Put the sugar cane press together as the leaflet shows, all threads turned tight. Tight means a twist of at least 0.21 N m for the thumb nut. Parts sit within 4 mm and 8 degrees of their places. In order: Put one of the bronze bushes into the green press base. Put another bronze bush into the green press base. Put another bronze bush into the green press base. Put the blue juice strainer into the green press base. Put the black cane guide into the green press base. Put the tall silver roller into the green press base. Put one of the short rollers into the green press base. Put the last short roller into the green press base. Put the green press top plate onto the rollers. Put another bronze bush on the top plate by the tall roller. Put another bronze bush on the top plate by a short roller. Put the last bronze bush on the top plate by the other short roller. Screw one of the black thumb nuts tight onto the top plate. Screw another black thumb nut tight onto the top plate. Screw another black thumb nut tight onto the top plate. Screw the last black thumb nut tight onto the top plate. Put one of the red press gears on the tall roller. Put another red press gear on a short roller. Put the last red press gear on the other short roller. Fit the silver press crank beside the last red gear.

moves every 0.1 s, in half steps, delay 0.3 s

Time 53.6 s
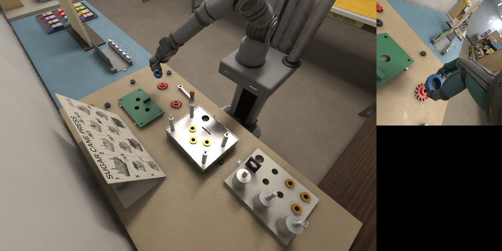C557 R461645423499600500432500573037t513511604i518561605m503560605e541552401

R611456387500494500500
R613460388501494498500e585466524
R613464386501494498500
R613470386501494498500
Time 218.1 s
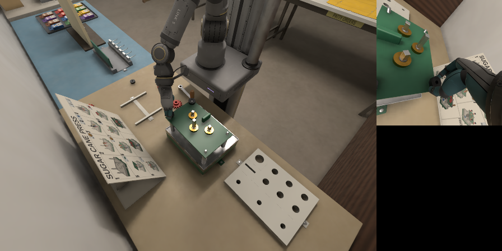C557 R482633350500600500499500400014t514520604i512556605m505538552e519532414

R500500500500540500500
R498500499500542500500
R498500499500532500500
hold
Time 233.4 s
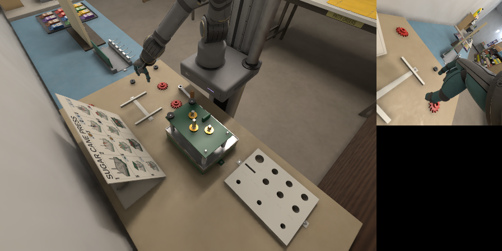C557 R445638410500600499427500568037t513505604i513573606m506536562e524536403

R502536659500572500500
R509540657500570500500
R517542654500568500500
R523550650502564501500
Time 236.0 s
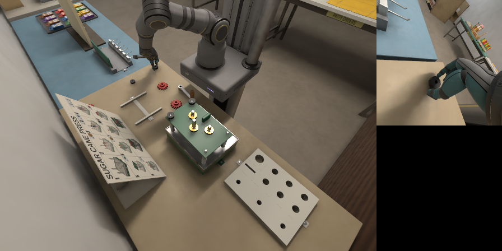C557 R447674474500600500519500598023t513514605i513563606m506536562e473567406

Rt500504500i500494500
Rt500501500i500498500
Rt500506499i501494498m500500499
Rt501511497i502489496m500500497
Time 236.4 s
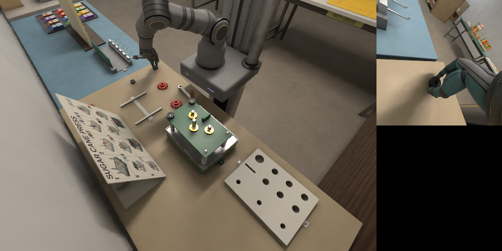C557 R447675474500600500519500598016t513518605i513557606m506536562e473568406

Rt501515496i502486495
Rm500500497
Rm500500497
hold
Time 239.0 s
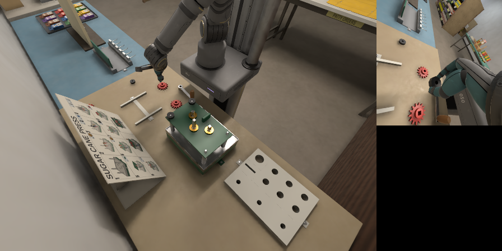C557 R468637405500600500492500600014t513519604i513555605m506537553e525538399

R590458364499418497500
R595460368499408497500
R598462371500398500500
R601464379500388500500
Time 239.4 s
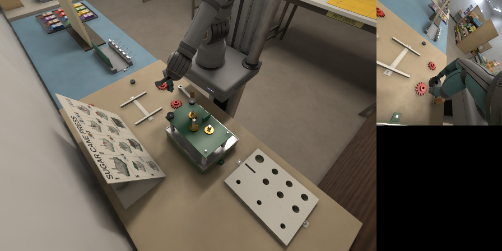C557 R481630382500600500456500590014t513519604i513555605m506537553e533535406

R603466386500382500500
R601468396499380497500
R596472407499380497500
R592478417498380499500
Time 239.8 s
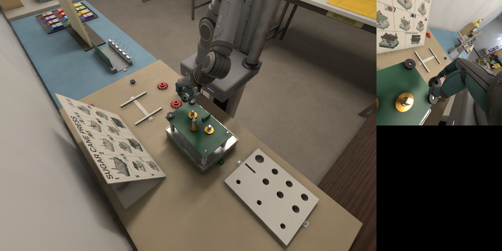C557 R498624361500600501413499550014t513519604i513555605m506537553e536533412

R589484424498380499500
R587488430498380499500
R585494435500380500500
R578504441500384500500
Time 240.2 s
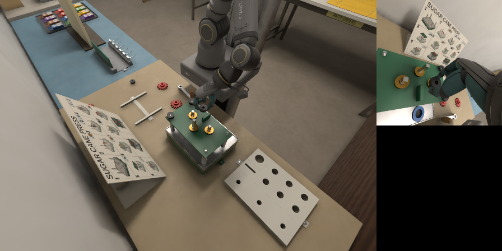C557 R514620345500600500401500483014t513519604i513555605m506537553e535531418

R571518449501392498500
R554540464499414497500
R536560476499440497500
R518564488499466497500e538514466
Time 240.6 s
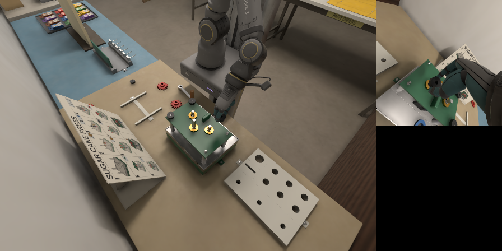C557 R529619334499600501434500424014t513519604i513555605m506537553e532530421

R505556493
R498534499
hold
hold
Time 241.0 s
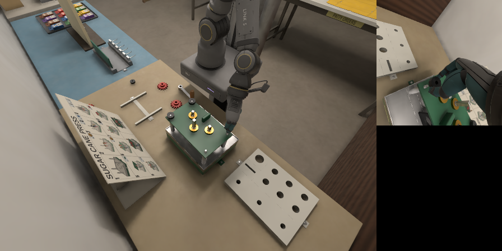C557 R536628330500600500464500407014t513519604i513555605m506537553e536531417

hold
hold
hold
hold
hold
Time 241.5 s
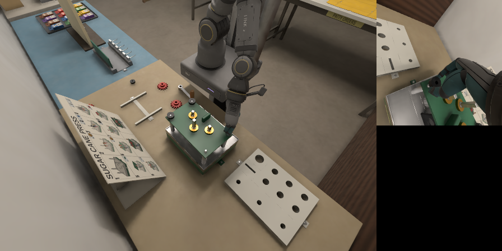C557 R536631330500600500465500406014t513519604i513555605m506537553e539533415

hold
R496502500
R496506500
R496508500
R498508499
R498506499
R498506499
hold
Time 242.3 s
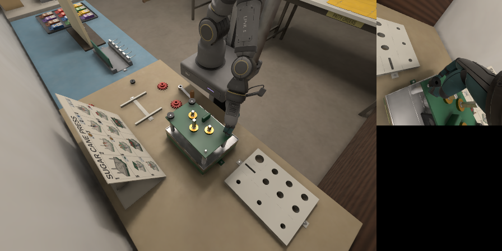C557 R535632330500600500465500406014t513519604i513555605m506537553e539533414

hold
R497500501
hold
hold
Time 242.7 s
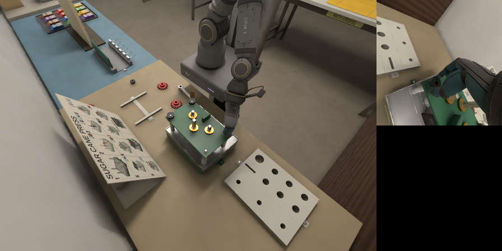C557 R535633330500600500465500406014t513519604i513554605m506537553e540533414

hold
R498502499501500503500
R498506499
R498508499500500504500
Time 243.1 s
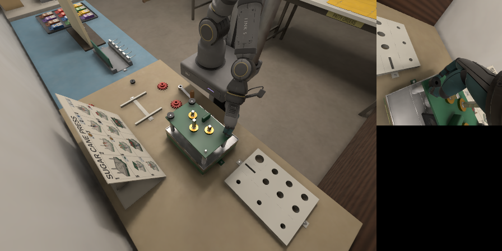C557 R535633330500600500465500406014t513519604i513554605m506537553e541533414

R497508501499502502500
R497506501499512502500
R497504501500526500500
R498500499500538500500t502515497i502489497m500501499
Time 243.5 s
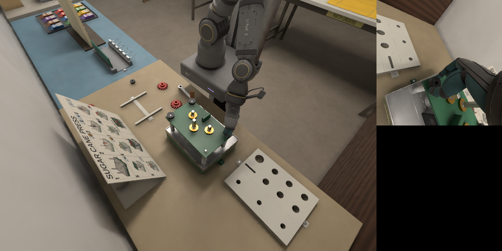C557 R535634330499600501465500406014t513519604i513554605m506537553e542534413

R498500499500544500500
R498500499500532500500
R498502499500518500500
hold
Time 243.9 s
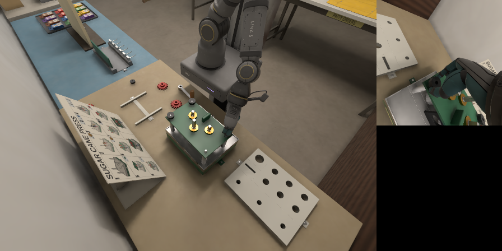C557 R535635330498600501451500413015t512519604i513554605m506538553e545535412

hold
hold
R497500501t502507499i500494499
R498500504t501500500i500499500
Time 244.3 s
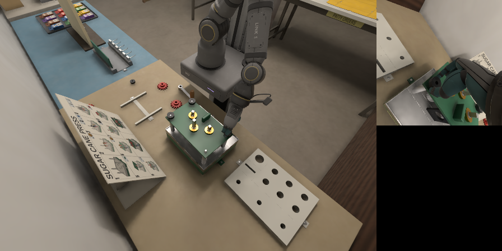C557 R535635330498600501442500419015t511519604i513554605m506538553e547536412

R502500512500494500500t500499500i500501500
R504500521501486498500t500498500i500501500
R507498531499466497500t500497500i500501500
R508498540499452497500t500497500i501500499
R494500547499458497500t501493500i501504499m500499504
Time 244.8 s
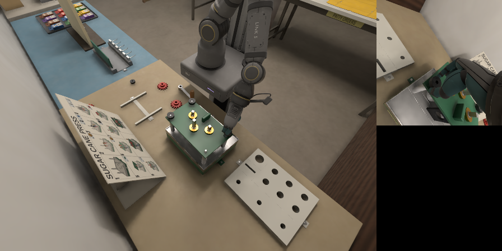C557 R536635331498600501443500418017t511518604i513558606m506538552e547536412

R483502552501474498500t501495500i501500499m500499505
R485502548m500500505
R498500538i501490500m499500505
R518500509i501490499m499500504
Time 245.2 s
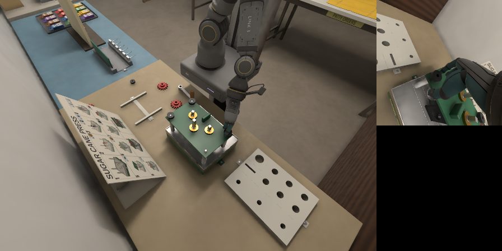C557 R536634336499600500462499407030t512513604i513575605m506538554e542533417

R533500483i501491499m500499504
R542500461i501495500
R548500451i502500501
R536504450i501510502
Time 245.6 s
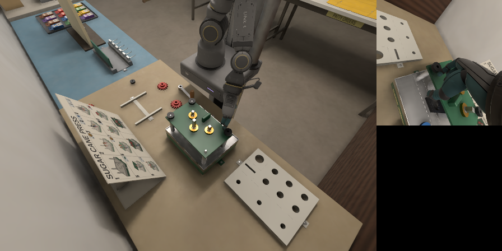C557 R535634341500600500464500407028t512511604i512565604m505537560e538531421

R507506462i500516503
R480502492i499515502
R464498520i499506501
R456498540i499500500
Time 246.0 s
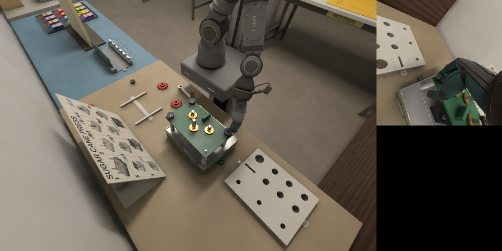C557 R542634334499600500464500407024t512511604i514559604m506536562e543533417

R456500549
R467502549i498490500
R490502539i499484500
R518500509i500486500
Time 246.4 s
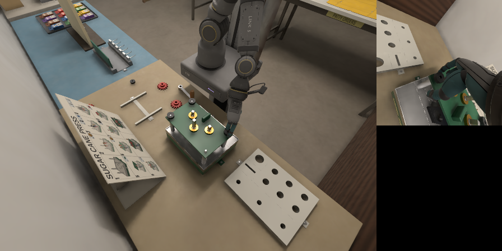C557 R537634336500600500465500406034t512511604i515578605m506536562e542533417

R534500481
R540498460i500501500
R544500451
R530502452i500515502
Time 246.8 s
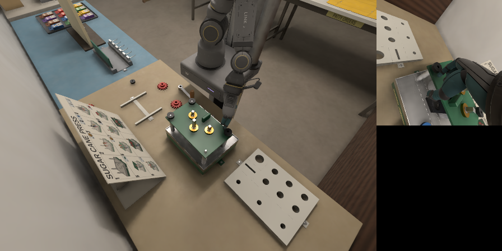C557 R536635341500600500465500406026t512511604i512563605m506536562e539531421

R504504463i500519502
R477502493i500517501
R464498520i500505500
R456498540i499498500
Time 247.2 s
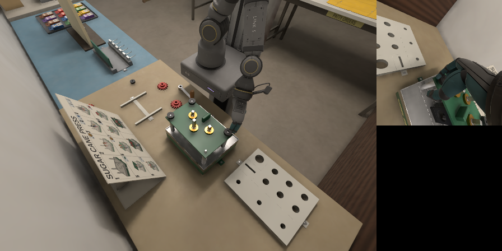C557 R542635334500600500465500406025t512511604i513562605m506536562e544533417

R457500547i499494500
R468502547i498489500
R491500537i499484500
R518500509i501487500
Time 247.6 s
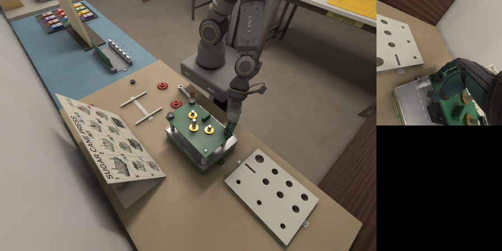C557 R537634336500600500465500406034t512511604i514579605m506536562e542533417

R534500481i501495500
R540500460i500501500
R544500451i501506501
R530502452i500515502
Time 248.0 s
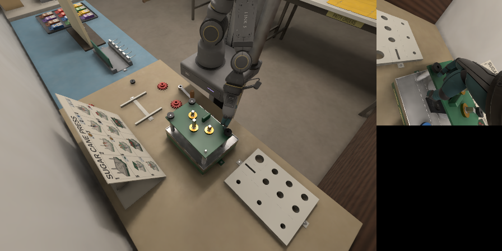C557 R536635341500600500465500406026t512511604i512563605m506536562e539531421

R504504463i500519502
R478502491i500517500
R464498520i500505500
R456498540i499498500
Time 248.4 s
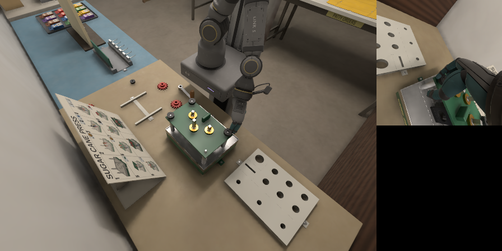C557 R542635334500600500465500406026t512511604i513562605m506536562e544533417

R457500547i499494500
R468502547i498489500
R491500537i499484500
R518500509i501486500
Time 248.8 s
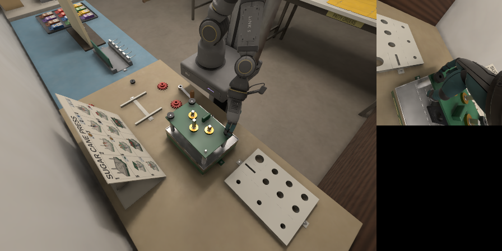C557 R537635336500600500465500406034t512511604i514579605m506536562e543533417

R534500481i501494500
R540500460i500501500
R544500451i501507501
R529502451i500515502
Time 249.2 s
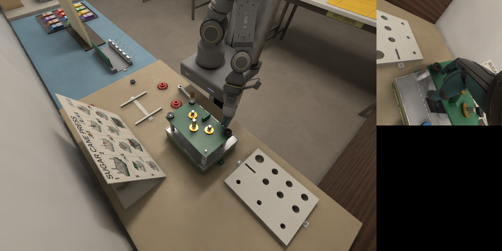C557 R536635341500600500465500406026t512511604i512563605m506536562e540531421

R504504463i500519502
R478502491i500516501
R464498520i500505500
R456498540i499498500
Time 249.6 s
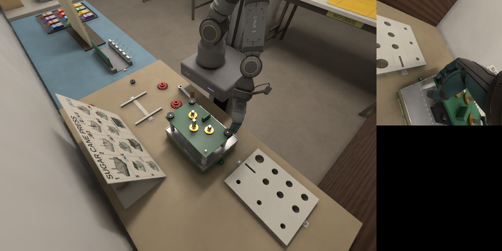C557 R542635334500600500465500406026t512511604i513562605m506536562e544533417

R457500547i499495500
R470500548i498489500
R491500537i499484500
R518500509i501486500
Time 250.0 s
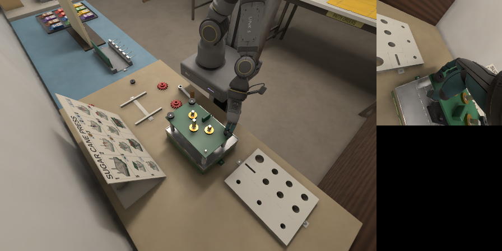C557 R537635336500600500465500406034t512511604i514579605m506536562e543533417

R532500481
R539500462i500501500
R543500453i501506501
R530502452i500515502
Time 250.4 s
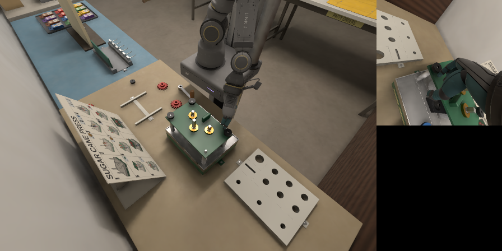C557 R536635341500600500465500406026t512511604i512563605m506536562e541532421

R505504461i500519502
R478502491i500517501
R465498518i500505500
R460498529i499498500
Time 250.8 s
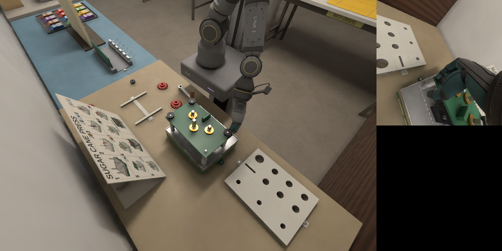C557 R542635334500600500465500406025t512511604i513562605m506536562e545534417

R462500524i499495500
R466500499i498490500
R476500475i498487500
R493500465i499486499
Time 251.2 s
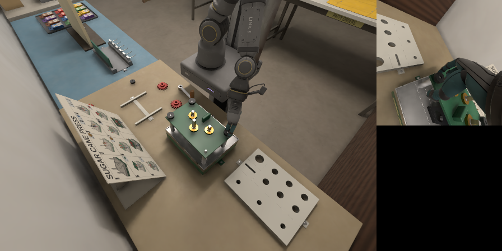C557 R538635335500600500465500406033t512511604i514577605m506536562e544533417

R507500468i500491499
R509500482i501500500
Ri500504501
hold
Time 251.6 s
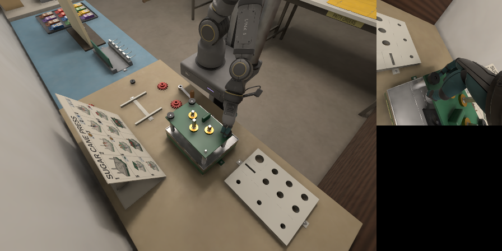C557 R535635332500600500465500406027t512511604i512564605m506536562e542534414

hold
R497498501500502500500t500503500i500497500
R496498500500504500500t500505500i500495500
R496498498500506500500t500505500i500494500
R498498499498508499500t500505500i500494500
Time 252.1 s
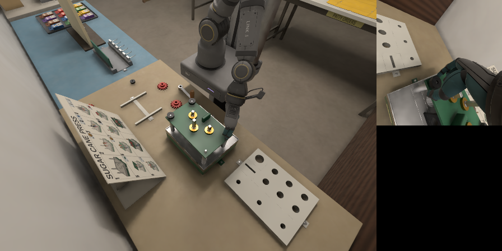C557 R536635330500600500465500406028t512511604i512566606m506536562e543534413

R498498499498510499500t500504500i500494500
R497498501500512500500t500504500i500494500
R497500501500516500500t500504500i500494500
R497500501500522500500t500504500i500499500
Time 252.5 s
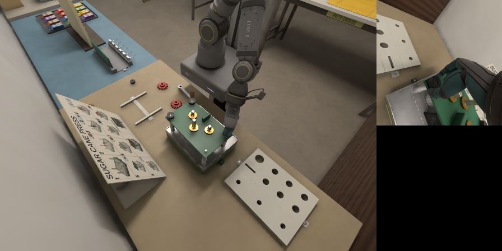C557 R536635330500600500461500408019t512517604i513559606m506536562e544535413

R497500501500532500500t501508498i501490497
R497498501500542500500t503524492i505473489m500500498
R497500501500548500500t506538482i508461478m500500497
R497498501500550500500t507542478i509459474
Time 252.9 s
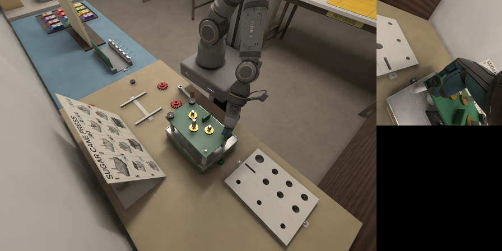C557 R536635330500600500453500412015t512519605i512557606m506536562e545535413

R497498501500550500500t508542477i510459473m500500497
R497498501500550500500i509459473
R497498501500550500500m500500497
R497498503500552500500t512541477
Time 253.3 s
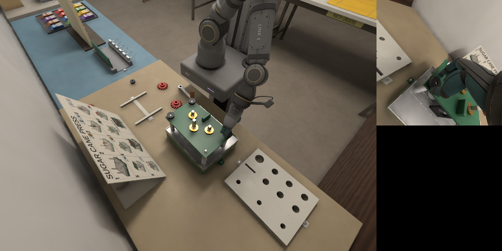C557 R536635330500600500431500428012t509521604i513555605m506537560e550537411

R497498503500552500500
R497498503500552500500t514541477m500500497
R497498503500550500500
R497498503501548498500
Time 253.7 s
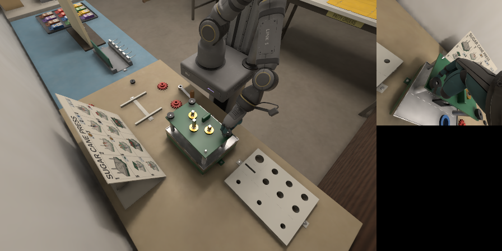C557 R536635330500600500413500450011t506522603i514555605m506537556e554540409

R497498503501540498500t517541477m500501498
R497498503501530498500
R498498504500522500500
R498498504500520500500t519541476i508459473
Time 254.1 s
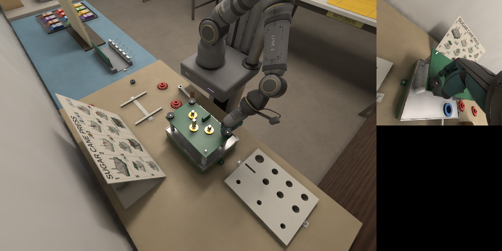C557 R536635330500600500403500476010t504523603i515554605m506537554e557544405

R498498504500518500500
R498498504501518498500
R498498504501518498500t520541476
R498498504501520498500
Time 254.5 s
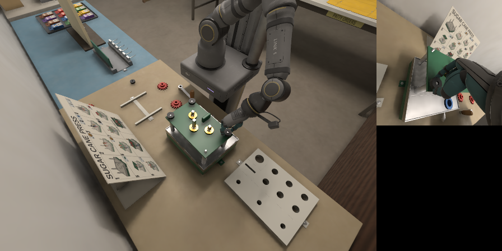C557 R536635330500600499401500489011t504523603i515555605m506538552e558546403

R498498504500520500500t521541475
R499498502500500500500
hold
Rt522542475i509459474
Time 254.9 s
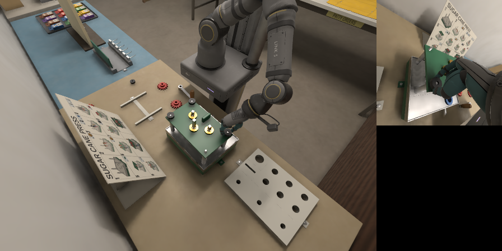C557 R536635330500600500400500498011t504523603i515555605m506538552e559548401

hold
hold
Rt520542476i509460475
Rt512522493i502478492
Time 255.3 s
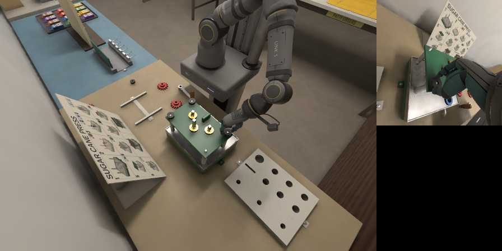C557 R536635330499600499400499496011t505522603i514555606m506538552e559548401

Rt499500500i501500500
R499496502501504498500t500499500i501501500
Rt501499500i501502500
R497496501500504500500t502498500i500501500
R497494501t502497500i500502500
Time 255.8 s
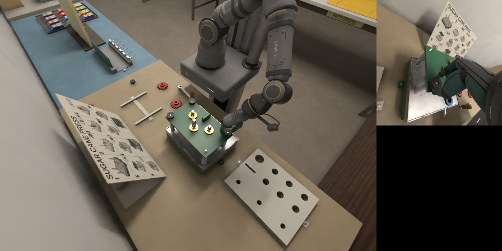C557 R536635330500600499400500496013t504521604i513556606m506538552e559548401

R497482501t504491500i499508499m500499504
R497466501t506488501i499515499m500498506
R491438501t505488500i498515499m500498506
R481418503i499508500m500500505
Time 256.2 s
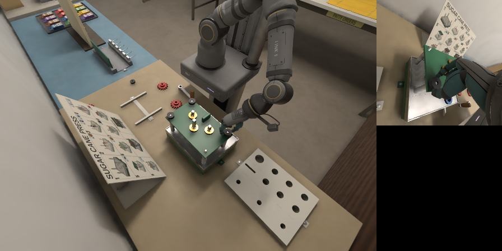C557 R536635330500600500400500498017t505519604i515559606m506538552e559548401

R454416512500502500500t502497500i499502500m500501504
R422430522
R387456534500504500500i500499500
R362478543500504500500
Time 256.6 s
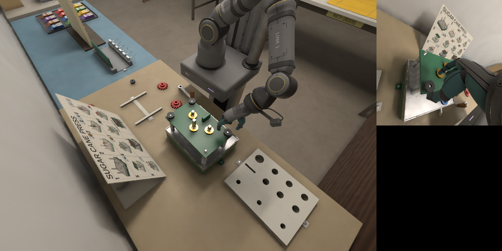C557 R535627330500600499400500498036t511506604i513574605m506536559e556544404

R350498551501506498500
R347510558500506500500m500500501
R351518564500506500500
R353524570500506500500
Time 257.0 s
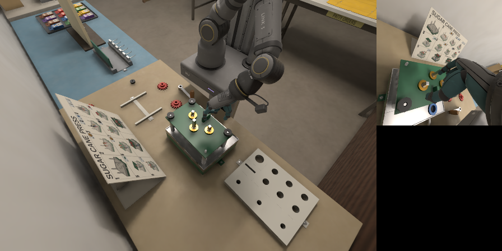C557 R519617335500600499400500500037t512506604i513573605m506537562e547537409

R357528576
R361530582502506501500e467492506
R364532589502506501500e471496501
R369532593502506501500e476500495
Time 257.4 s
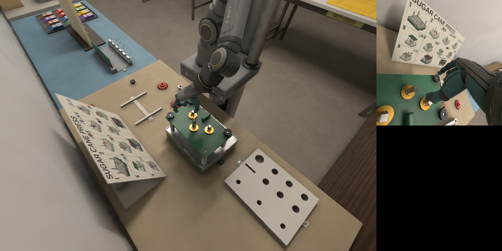C557 R494620344500600499400500503037t512506604i513573605m506537562e538533412

R373536599500506500500
R378536604500506500500
R384538608500506500500
R391538613499506502500
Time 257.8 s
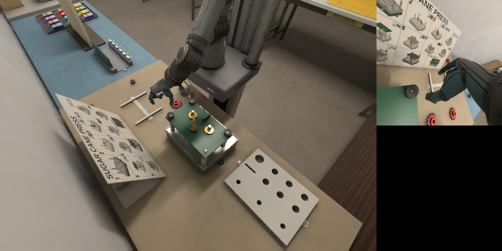C557 R472625358501600500400501507037t512506604i513573605m506537563e533532413

R397540620499506502500
R402542624500506500500
R408542629500506500500
R413544633500506500500
